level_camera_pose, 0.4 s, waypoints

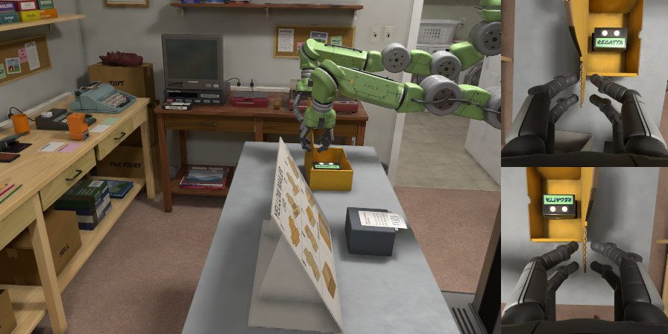R 214 465 1527, -5 92 -38, -100 -5 3, 17, tips 18 -16 147, 18 17 146, -18 17 146, -18 -17 146. L 206 465 1250, -3 93 38, 100 5 -3, 16, tips 19 16 147, 18 -16 147, -18 -17 147, -18 16 147. Base. Camera 1522, 0 40 92, 100 -1 0
R553616632495592462400495503017t500500500i500500500m500500500r500500500 L551616563497593538600505497016t500500500i500500500m500500500r500500500 B500500500

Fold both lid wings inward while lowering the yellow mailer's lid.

R554616631495593462400496503003t500508500i500493500m500493500r500507500 L552616563497593538600505497001t500492500i500507500m500507500r500491500
